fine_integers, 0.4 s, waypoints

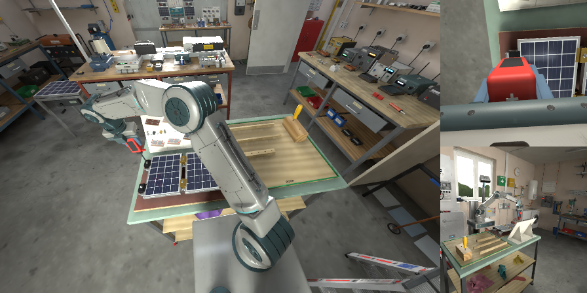R 501 446 247, 23 -1 -97, 0 -100 1, 42. Base. Camera -1 136 738, 64 -11 -76, -17 -99 0
50068,44587,24682,31117,-39,3600,4183,0,0,0

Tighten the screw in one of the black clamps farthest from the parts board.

50106,44600,23750,31165,-62,3449,3161,5,0,-2
